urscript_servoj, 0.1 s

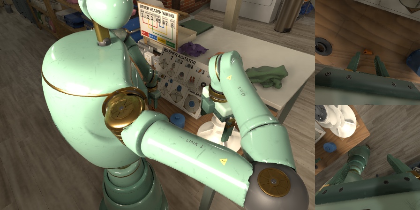R joints 112 65 -89 138 -112 117 -145, 309 -242 369, 0 0 -100, 0 -100 0, 110. L joints 60 62 -107 127 66 -78 123, 259 259 45, 0 0 -100, 40 -92 0, 42. Torso joints 376. Base. Camera 14 -573 850, 23 69 -68, 93 -36 -5
servoj([1.9578, 1.1260, -1.5599, 2.4129, -1.9586, 2.0393, -2.5248]) # right
rq_move(0) # right
servoj([1.0509, 1.0798, -1.8655, 2.2214, 1.1603, -1.3529, 2.1543]) # left
rq_move(157) # left
set_torso([0.376])
set_base([0.000, 0.000, 0.0000])

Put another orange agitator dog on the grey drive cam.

servoj([1.0372, 1.0741, -1.8669, 2.2071, 1.1403, -1.3382, 2.1514]) # left
set_base([0.000, 0.000, 0.0005])
